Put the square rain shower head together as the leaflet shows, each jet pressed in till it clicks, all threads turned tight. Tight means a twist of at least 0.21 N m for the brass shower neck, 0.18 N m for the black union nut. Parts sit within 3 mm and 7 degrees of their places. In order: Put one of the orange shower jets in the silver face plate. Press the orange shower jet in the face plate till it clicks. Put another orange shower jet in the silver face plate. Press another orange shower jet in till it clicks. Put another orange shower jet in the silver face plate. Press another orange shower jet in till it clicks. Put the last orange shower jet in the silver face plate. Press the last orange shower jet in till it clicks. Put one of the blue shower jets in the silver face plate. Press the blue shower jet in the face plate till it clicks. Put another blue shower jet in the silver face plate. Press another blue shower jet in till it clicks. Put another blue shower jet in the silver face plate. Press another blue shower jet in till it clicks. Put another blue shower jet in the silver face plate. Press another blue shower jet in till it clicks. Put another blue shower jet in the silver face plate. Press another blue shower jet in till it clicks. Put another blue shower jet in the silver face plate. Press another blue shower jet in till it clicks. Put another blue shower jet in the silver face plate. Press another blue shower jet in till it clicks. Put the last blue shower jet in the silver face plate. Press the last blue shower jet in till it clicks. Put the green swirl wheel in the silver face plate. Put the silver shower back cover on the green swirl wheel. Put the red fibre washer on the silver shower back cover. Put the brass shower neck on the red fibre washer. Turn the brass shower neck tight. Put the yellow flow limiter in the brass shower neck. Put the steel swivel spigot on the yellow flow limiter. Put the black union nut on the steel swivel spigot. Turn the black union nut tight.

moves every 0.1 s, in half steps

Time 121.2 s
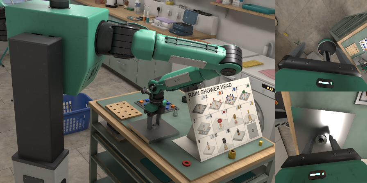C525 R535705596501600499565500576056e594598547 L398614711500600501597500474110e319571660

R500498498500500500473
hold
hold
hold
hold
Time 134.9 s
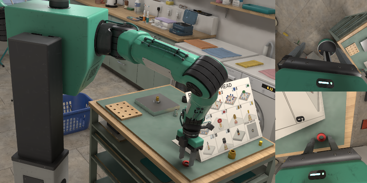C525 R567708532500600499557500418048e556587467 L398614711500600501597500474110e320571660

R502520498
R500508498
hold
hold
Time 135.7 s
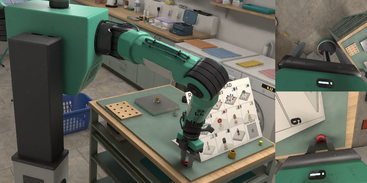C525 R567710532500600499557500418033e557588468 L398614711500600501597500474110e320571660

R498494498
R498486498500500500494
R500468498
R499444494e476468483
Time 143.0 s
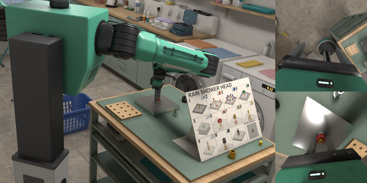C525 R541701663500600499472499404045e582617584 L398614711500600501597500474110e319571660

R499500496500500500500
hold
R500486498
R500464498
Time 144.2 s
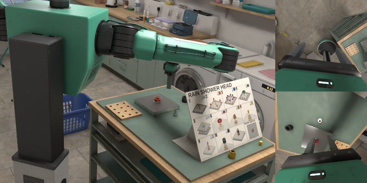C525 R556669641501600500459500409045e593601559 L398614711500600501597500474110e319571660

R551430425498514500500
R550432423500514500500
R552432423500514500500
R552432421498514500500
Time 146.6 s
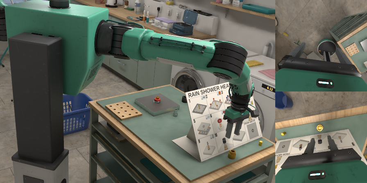C525 R617688553500600499419499442045e575580487 L398614711500600501597500474110e319571660

R516582472500504498500
R509560484
R501534494e512514518
R497514497
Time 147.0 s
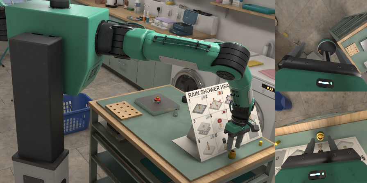C525 R619699550500600499418500443045e579582493 L398614711500600501597500474110e319571660

hold
R498496498
hold
hold
R500530500
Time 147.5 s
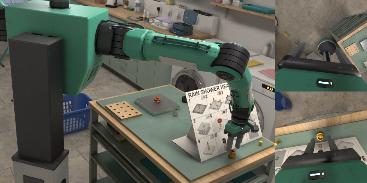C525 R619699550500600499418500443045e579582493 L398614711500600501597500474110e320571660

R502558502
R502548502
R500518500
R498502498
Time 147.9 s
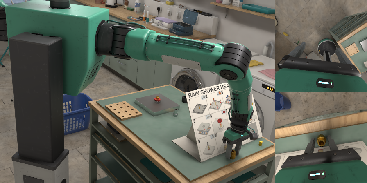C525 R619709550500600499418500443045e583584499 L398614711500600501597500474110e320571660

hold
hold
R498496498500502500480
hold
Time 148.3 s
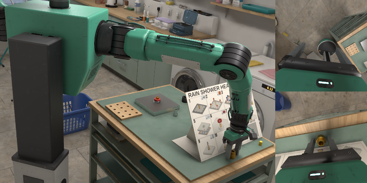C525 R619708550500600499418500443039e583584499 L398614711500600501597500474110e319571660

hold
R498498498
hold
R498490498500500500492
R498478498
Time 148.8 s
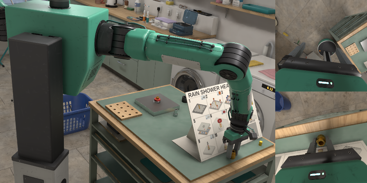C525 R619708550500600499418500443031e583584499 L398614711500600501597500474110e319571660

R495454503500498500500
R490430509e477490460
R484408518500496500500e471488453
R478398528502494500500e472486459
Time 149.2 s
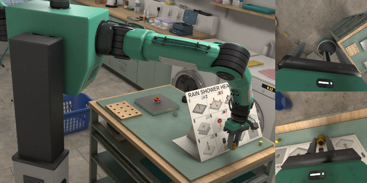C525 R618695552500600499418500442031e578582491 L398614711500600501597500474110e319571660

R473394533500494500500e476484466
R473394535500494500500e483490477
R473394537500494502500e485494481
R472396537500494502500
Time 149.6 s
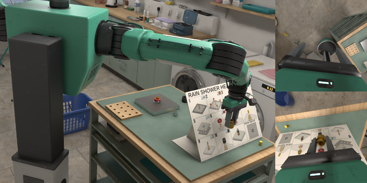C525 R613675559501600499421500439031e573579485 L398614711500600501597500474110e320571660

R470398538500492500500
R468398540500492500500
R467400542500492500500e506504507
R465402547500492500500e511508512
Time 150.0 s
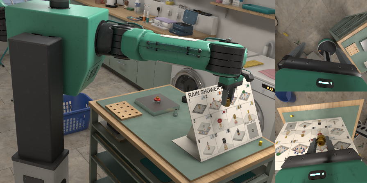C525 R607651569500600499425500434031e573578484 L398614711500600501597500474110e320571660

R461408554500492500500e520508524
R456416559500494502500e530512540
R446434572500492502500
R442456579500492500500
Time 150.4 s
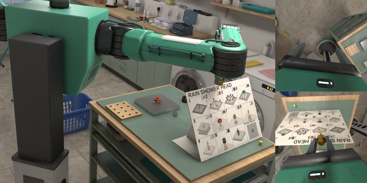C525 R598634582500600500428500430031e578580491 L398614711500600501597500474110e320571660

R437484586500492500500
R434506589500492500500
R435526586500492500500
R439538584502494500500
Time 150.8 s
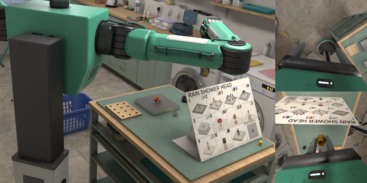C525 R585635601500600499433499426031e587583508 L398614711500600501597500474110e319571660

R440548579502494500500
R442552577500494500500
R442556577500494500500
R443558576502494500500
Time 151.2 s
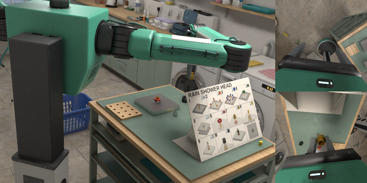C525 R573646618500600499436499423031e593588528 L398614711500600501597500474110e319571660

R445560574502494500500
R445560572500494500500
R445560572500494500500e500536598
R445562574502494500500e494530600
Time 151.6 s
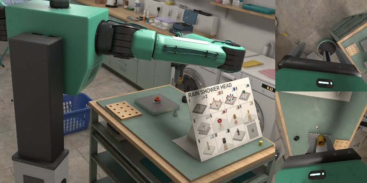C525 R562660635500600499439499421031e594596548 L398614711500600501597500474110e319571660

R447562574502494500500e488532599
R447562574502494500500e481542597
R446564572502494500500e476546592
R448564569500494500500e469546591
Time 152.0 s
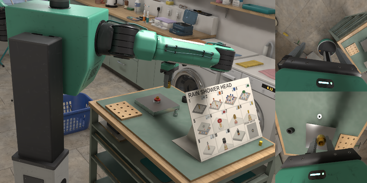C525 R550674651500600499443500418031e590604568 L398614711500600501597500474110e319571660

R451564566500494500500e466542586
R456562559e466536575
R473554535502498500500e474528549
R487542513e484524522
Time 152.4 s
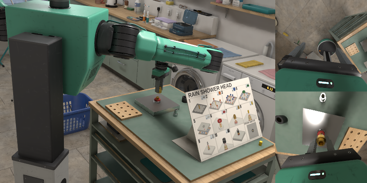C525 R542688663500600499445499416031e584611583 L398614711500600501597500474110e319571660

R498522500
hold
hold
hold
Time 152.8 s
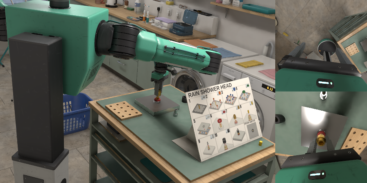C525 R542691663500600499446500416031e583613583 L398614711500600501597500474110e319571660

R498506498
R498514498500496500500
R499514496500484500500
R499508496500470500500
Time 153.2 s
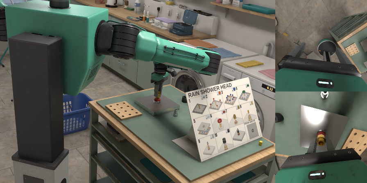C525 R542694663500600499450500414031e583614583 L398614711500600501597500474110e319571660

R500506498500462500500
R500504498500462500500
R500502498500476500500
hold
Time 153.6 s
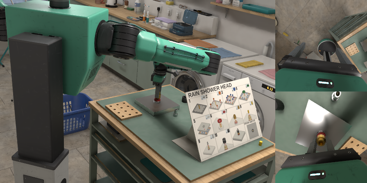C525 R542695663500600499472499404031e583614584 L398614711500600501597500474110e319571660

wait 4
R499496496
hold
hold
hold
R500502498
R500506498500504500500
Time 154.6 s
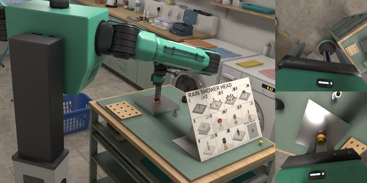C525 R542695663500600499472499404031e583614584 L398614711500600501597500474110e319571660

R499504496500526500500
R499502496500550500500
R499502496500562500500
R499502496500560500500e498502502
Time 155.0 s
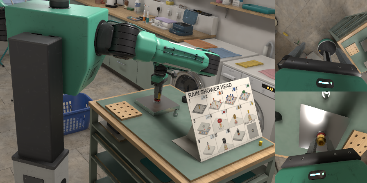C525 R542696663500600499445500416031e583616583 L397614711500600501597500474110e319571660

R499502496500538500500
R499502496500516500500
hold
hold
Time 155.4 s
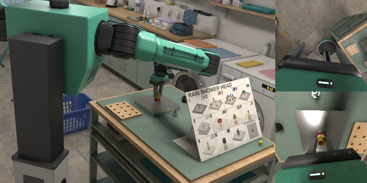C525 R542696663500600499431500427031e583615583 L398614711500600501597500474110e319571660

R500498498
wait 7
R500498498500500500510
R500498498500500500509
hold
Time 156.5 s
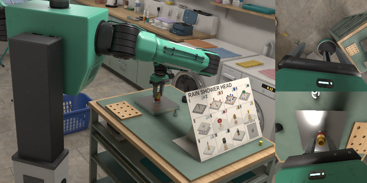C525 R542696663500600499431500427041e583615583 L398614711500600501597500474110e319571660

R500498498500470500500
R499500496502426500500
R499498496502398500500
R499498496500388500500
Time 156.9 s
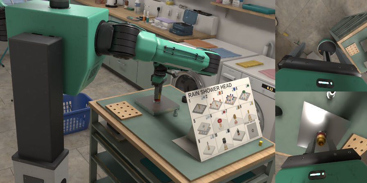C525 R542696663500600500469500405040e583614583 L398614711500600501597500474110e319571660

R500496498500388500500e499486513
R500498498500388500500
R500498498500386500500
R500498498500388500500
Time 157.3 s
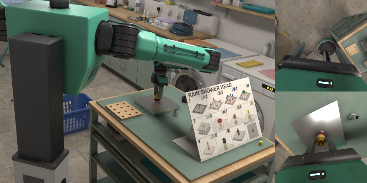C525 R542696663500600499540499408040e583612585 L398614711500600501597500474110e319571660

R500496498502388500500
R500498498502388500500e498486511
R500500498500386500500
R500498498500386500500
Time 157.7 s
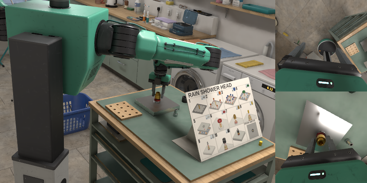C525 R542696663500600500597500477040e583609586 L398614711500600501597500474110e319571660

R499498496500388500500
R500498498500388500500
R500498498500388500500
R500498498500386500500e498488511
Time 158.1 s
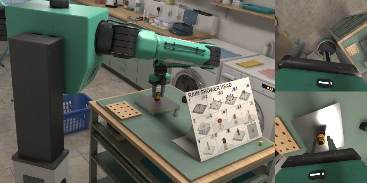C525 R542696663500600499583500555040e583608586 L398614711500600501597500474110e319571660

R500498498500386500500
R498498498500388500500
R498498498500388500500
R500498498500388500500
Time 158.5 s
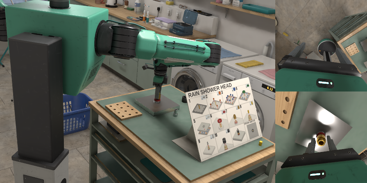C525 R542696663500600499516500599040e583606587 L398614711500600501597500474110e319571660

R500498498500388500500e498490509
R500498498500386502500
R500498498500386500500
R500498498500388500500
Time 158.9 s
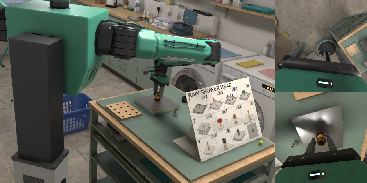C525 R542696663500600500438500579040e584604588 L398614711500600501597500474110e319571660

R498498498500416500500e496490511
R500498498500460500500
hold
R500498498500500500485
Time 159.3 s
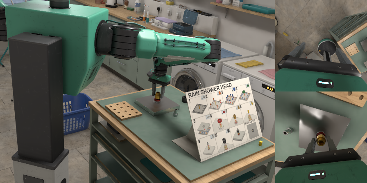C525 R542696663500600499413500550040e583603589 L398614711500600501597500474110e319571660

hold
hold
hold
R500498498500500500493
R500498498500528500500
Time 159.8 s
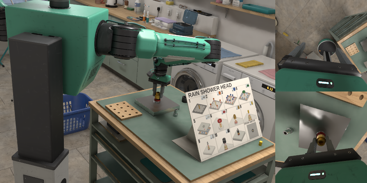C525 R542696663500600499414500552031e583603589 L398614711500600501597500474110e319571660

R500498498500572500500
R500498498500604500500
R500498498500612500500
R499498496500612500500
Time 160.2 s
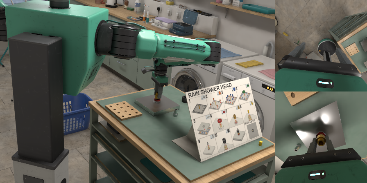C525 R542696663500600500471500596031e583605588 L398614711500600501597500474110e319571660

R499498496500612500500e498504502
R499498496500614500500
R499498496500614500500
R499498496500612500500
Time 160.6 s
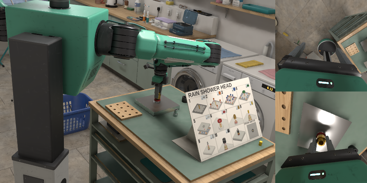C525 R542696663500600500551500586031e584606587 L398614711500600501597500474110e319571660

R499498496500612500500
R499498496500612500500
R499498496500612500500e497508503
R499498496500594500500
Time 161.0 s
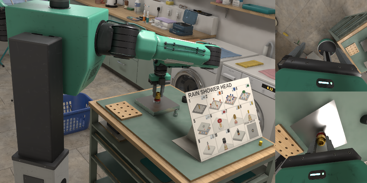C525 R542696663500600500597500523031e584608586 L398614711500600501597500474110e319571660

R499498496500566500500
R499498496500544500500
R499498496500538500500
R499498496500538500500
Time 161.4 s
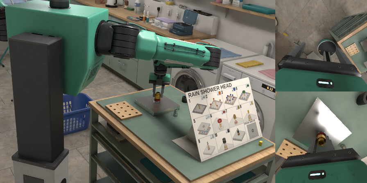C525 R542696663501600500599499489031e583609586 L398614711500600501597500474110e319571660

R499498496500538500500
R499498496500556500500
R499498496500584502500e497508503
R499498496500604502500
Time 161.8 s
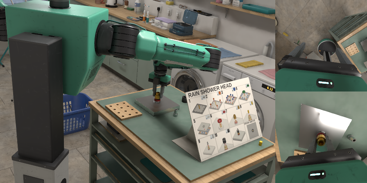C525 R542696663500600500582500443031e583611585 L398614711500600501597500474110e319571660

R499498496500612500500
R499498496500614500500
R499498496500612500500e497508503
R499498496500612500500
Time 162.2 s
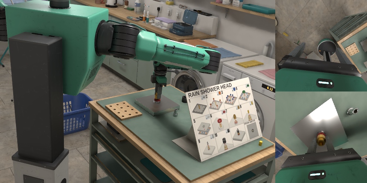C525 R542696663500600500514499401031e583613584 L398614711500600501597500474110e319571660

R499498496500614500500
R499498496500594500500
R499498496500564500500
R499498496500544500500
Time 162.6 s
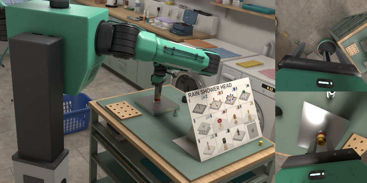C525 R542696663500600499456500410031e583615583 L398614711500600501597500474110e319571660

R499498496500538500500
R499498496500538500500
R499498496500536500500e499498504
R499498496500526500500
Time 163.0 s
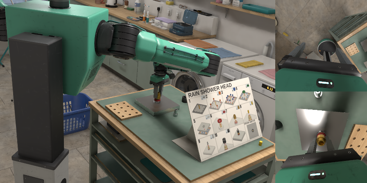C525 R542696663500600499434500425031e583616583 L398614711500600501597500474110e319571660

R499498496500512500500
hold
hold
R499498496500500500510
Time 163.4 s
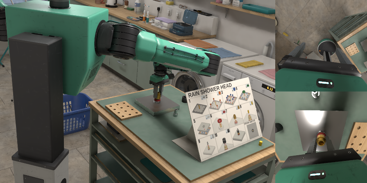C525 R542696663500600499431500427031e583615583 L398614711500600501597500474110e319571660

R499498496500500500509
hold
hold
R500498500500488500500
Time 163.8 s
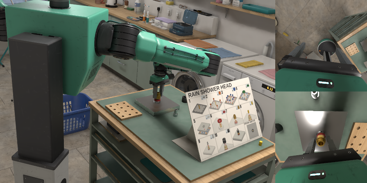C525 R542696663500600499432500427040e583615583 L398614711500600501597500474110e319571660

R498498500500450500500
R498498498500410500500
R499498496500390500500
R501498496500388500500
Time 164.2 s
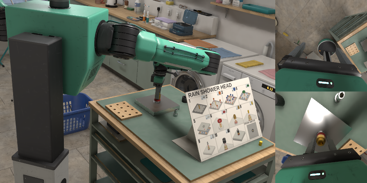C525 R542696663500600499489499401040e583614584 L398614711500600501597500474110e319571660

R500498498502388500500e500484510
R500498498502386502500
R500498498500388500500
R500498498500388500500
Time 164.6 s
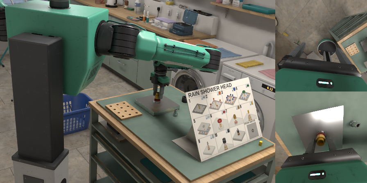C525 R542696663500600500566499424040e583611585 L398614711500600501597500474110e319571660

R500498498500388500500
R500498498500386500500
R500498498500388500500e498488511
R500498500502388500500
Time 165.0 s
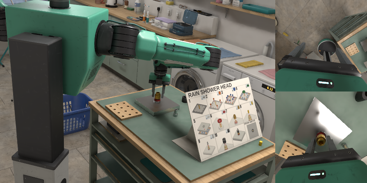C525 R542696663500600499600500497040e583610586 L398614711500600501597500474110e319571660

R500498498500386500500
R500498498500386500500
R500498498500388500500e498486511
R500498498500388500500
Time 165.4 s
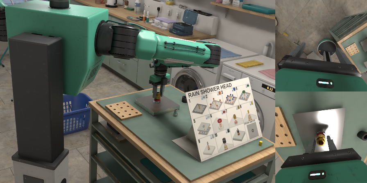C525 R542696663500600499570500571040e583607587 L398614711500600501597500474110e319571660

R498498498500388500500
R498500498500388500500
R500498498500388500500
R500498498500388500500
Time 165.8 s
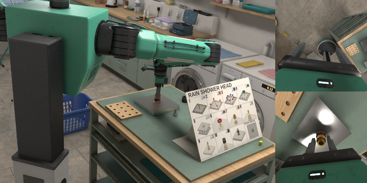C525 R542696663501600499496501600040e583606588 L398614711500600501597500474110e319571660

R500498498500386502500e498488509
R500498498500386502500
R500496498500388500500
R497498497500398500500
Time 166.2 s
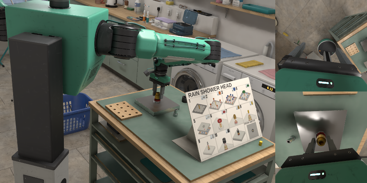C525 R542696663500600499424500565040e583604588 L398614711500600501597500474110e319571660

R500498498500438500500
R500498498500478500500
R500498498
R500498498500500500485
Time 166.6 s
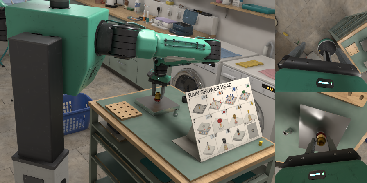C525 R542696663500600499413500550040e583603589 L398614711500600501597500474110e319571660

hold
hold
hold
R500498498502510500492
R500498498500550500500
